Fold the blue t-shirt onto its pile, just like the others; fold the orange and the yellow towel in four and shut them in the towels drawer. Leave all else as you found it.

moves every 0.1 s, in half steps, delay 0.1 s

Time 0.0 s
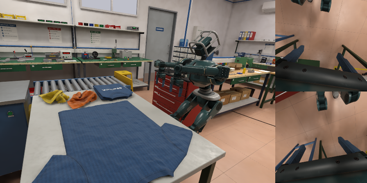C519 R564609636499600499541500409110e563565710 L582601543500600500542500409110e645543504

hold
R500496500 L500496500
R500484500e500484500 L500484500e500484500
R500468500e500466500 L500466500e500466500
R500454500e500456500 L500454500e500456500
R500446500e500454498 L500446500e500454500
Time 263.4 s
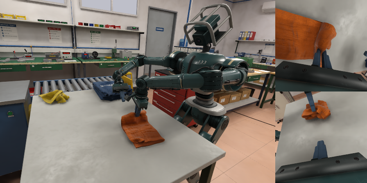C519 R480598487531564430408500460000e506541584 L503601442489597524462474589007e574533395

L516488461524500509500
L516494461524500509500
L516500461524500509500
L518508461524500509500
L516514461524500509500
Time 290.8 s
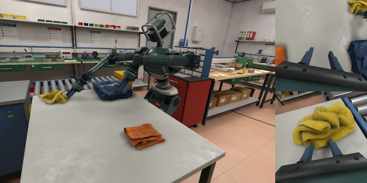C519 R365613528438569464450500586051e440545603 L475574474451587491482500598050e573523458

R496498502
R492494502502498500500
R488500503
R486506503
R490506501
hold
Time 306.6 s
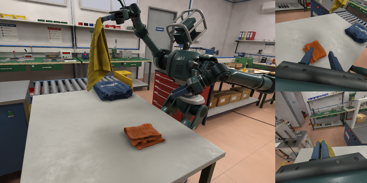C519 R452476462428532439435500576005e503483566 L542557414421557520525500597050e656540425

hold
hold
hold
hold
hold
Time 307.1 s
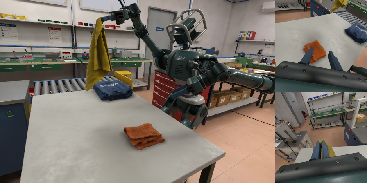C519 R452476462428532439435500576005e503483566 L542557414421557520525500597050e656540425

hold
hold
hold
hold
hold
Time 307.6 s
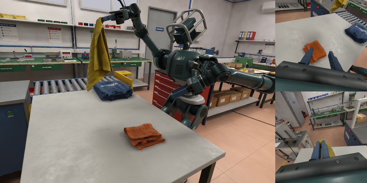C519 R452476462428532439435500576005e503483566 L542557414421557520525500597050e656540425

hold
hold
hold
hold
hold
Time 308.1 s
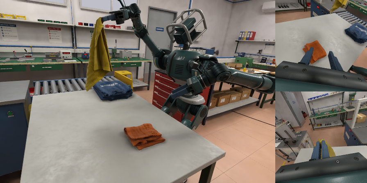C519 R452476462428532439435500576005e503483566 L542557414421557520525500597050e656540425

hold
hold
hold
hold
hold
hold
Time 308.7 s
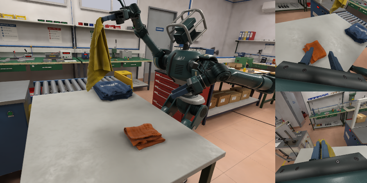C519 R452476462428532439435500576005e503483566 L542557414421557520525500597050e656540425

hold
hold
hold
R504502506500494500500 L494498506502504502500
R507504512502486498500 L483498511502506504500
R511504523502480498500 L473496520504510506500
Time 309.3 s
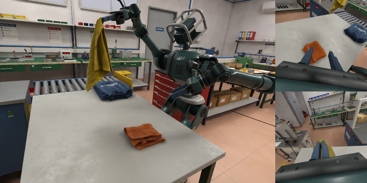C519 R452476463429532437433499574005e502483567 L541557415420556522527500596050e655540425

R514506527504474498500 L468496526504514508500
R516508529504472496500 L464494528503516510500
R516508529504472496500 L462494530503516510500
R516510527504470496500 L462494532506516508500
R516508527502470496500 L462494534506516508500
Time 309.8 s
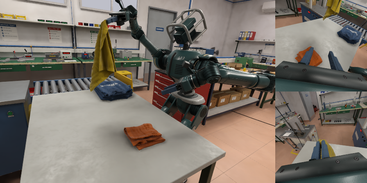C519 R456478470447536423418499557005e496486580 L532556422420549535539499592050e649537421

R516508529502472498500 L462494534503516510500
R516508531504472498500 L462494536503516510500
R516508529504472498500 L460494536505516510500
R514508529504472496500 L460494538506514508500
R514510527504470496500 L460492538506516508500
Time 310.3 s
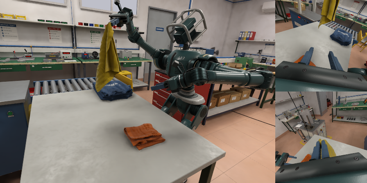C519 R461480478468539414406499534005e490494590 L521554431422540549553499585050e639533417

R516508529504470498500 L460492540506516508500e451484487
R514510529506472500500 L460494542508518508500
R514510529506472500500 L458492542508518508500
R514508529506472498500 L457494544508518508500
R514510529506472498500 L455492546508518508500
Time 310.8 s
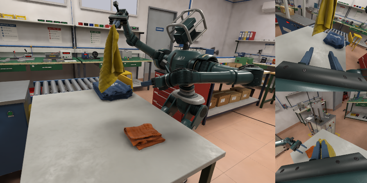C519 R465482486492543410400499509005e486501595 L510552443429531563566499575050e625530414

R514510529506472500500 L455492548508518508500
R514510529506472500500 L455492550508518508500
R514510529506472498500 L455494552508518506500e436506500
R514508527506472498500 L457494550508516506500e432502504
R513508523504476500500 L464492542506514506500
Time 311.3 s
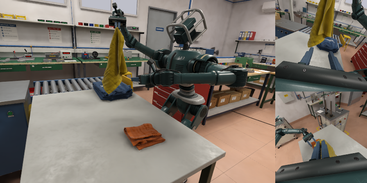C519 R468485494514548414401500483005e484505595 L498550456439521576578499563050e608531413

R509506517502482500500 L474494529504510506500
L487496515
R502500502 L496500506502502500500
L500500500
hold
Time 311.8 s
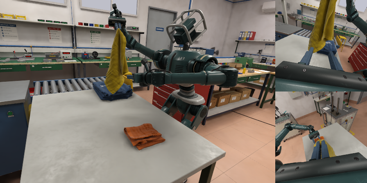C519 R470486497523550416404500473005e483507594 L493549461443517580582500558050e599532414

hold
hold
hold
hold
hold
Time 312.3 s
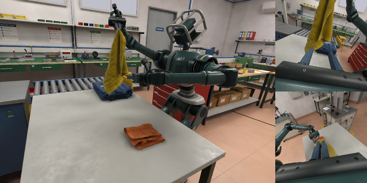C519 R470486497523550416404500474005e483507595 L493549461443517581582500558050e599532414

hold
hold
hold
hold
hold
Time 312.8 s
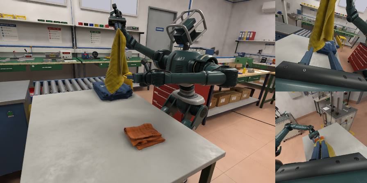C519 R470486497523550416404500474005e483507595 L493549461443517581582500558050e599532414

hold
hold
hold
hold
hold
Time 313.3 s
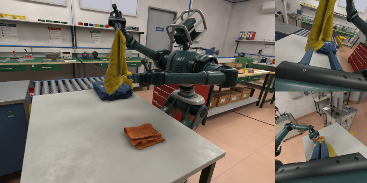C519 R470486497523550416404500474005e483507595 L493549461443517580582500558050e599532414

hold
hold
hold
hold
hold
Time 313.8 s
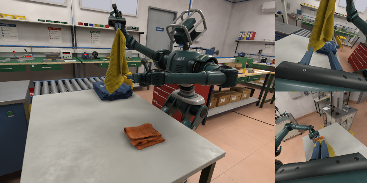C519 R470486497523550416404500474005e483507595 L493549461443517580582500558050e599532414

hold
hold
hold
hold
hold
